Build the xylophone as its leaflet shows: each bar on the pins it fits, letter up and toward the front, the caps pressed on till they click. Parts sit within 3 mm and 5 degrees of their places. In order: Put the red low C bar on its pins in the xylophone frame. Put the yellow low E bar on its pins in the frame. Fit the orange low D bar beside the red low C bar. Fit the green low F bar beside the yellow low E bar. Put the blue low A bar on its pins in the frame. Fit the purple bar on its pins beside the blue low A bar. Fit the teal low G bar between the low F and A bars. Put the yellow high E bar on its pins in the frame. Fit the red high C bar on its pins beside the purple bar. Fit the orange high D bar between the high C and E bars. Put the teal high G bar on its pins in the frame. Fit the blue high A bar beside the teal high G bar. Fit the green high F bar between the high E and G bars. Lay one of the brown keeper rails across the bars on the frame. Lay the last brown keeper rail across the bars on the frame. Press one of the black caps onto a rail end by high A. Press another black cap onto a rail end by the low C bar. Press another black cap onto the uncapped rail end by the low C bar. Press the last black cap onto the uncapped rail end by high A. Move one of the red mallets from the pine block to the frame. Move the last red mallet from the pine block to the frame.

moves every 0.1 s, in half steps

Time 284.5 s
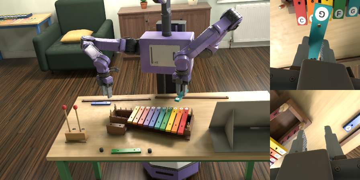C528 R441696598501600500431500572038e411637672 L549696583500600500416500555025e621598606

R499498502 B505500415
B505500415
B504500417
R500500500 B504500421
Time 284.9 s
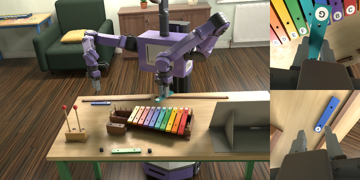C528 R423696624501600500450500587038e412637703 L524696584500600500432500573025e599598589

B504500426
B504500431
R501500498 B503500438
B503500446
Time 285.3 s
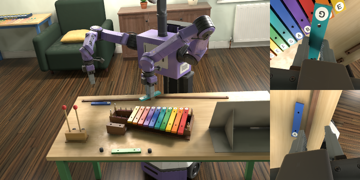C528 R413696647501600500468500595038e418637728 L505696588500600500447500585025e578598578

B502500454
L503500499 B502500462
R501500498 B501500472
B501500482
